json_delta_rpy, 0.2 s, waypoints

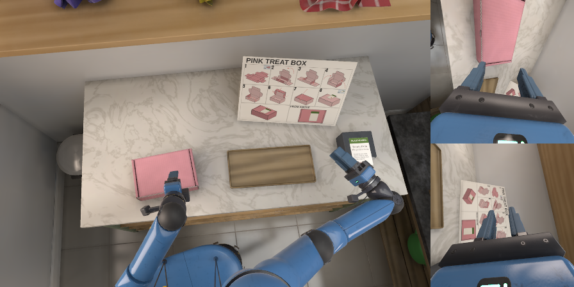R 362 -662 252, 91 42 0, 0 0 100, 30. L 435 -116 227, 54 -9 -84, 83 -14 55, 70. Base. Camera 200 -183 1292, 30 -9 -95, -31 -95 0

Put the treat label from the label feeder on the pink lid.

{"right": {"position": {"x": -0.4, "y": -0.3, "z": 0.0}, "rotation": {"roll": 0.0, "pitch": -0.1, "yaw": 0.0}}, "left": {"position": {"x": -0.2, "y": -0.3, "z": 0.1}}, "base": {"forward": -15.3, "left": -29.2, "turn_left": 0.0}}
